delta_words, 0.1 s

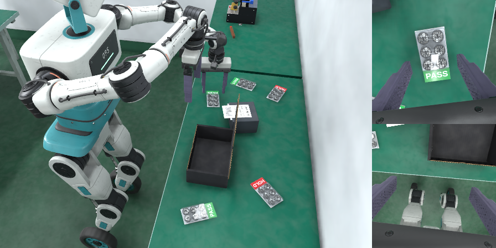R 23 717 881, 0 100 0, -24 0 -97, 128. L 125 946 1136, 0 100 0, -100 0 3, 79. Base. Camera 1004, 0 72 70, 100 0 0

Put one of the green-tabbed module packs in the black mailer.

R right 0 L down 31 tipaway 0 close 4 B500500500
